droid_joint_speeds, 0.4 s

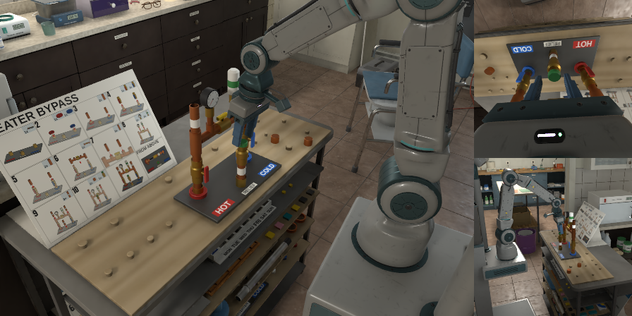R joints -11 3 -16 124 1 42 1, 458 -26 174, 18 -2 -98, 10 100 0, 44. Torso joints 430. Base. Camera 55 705 696, 41 -71 -58, -86 -51 2

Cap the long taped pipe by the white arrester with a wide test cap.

[0.28, -0.04, -0.19, -0.02, 0.16, 0.19, -0.98, 0.60, 0.000, 0.000, 0.000, 0.000]
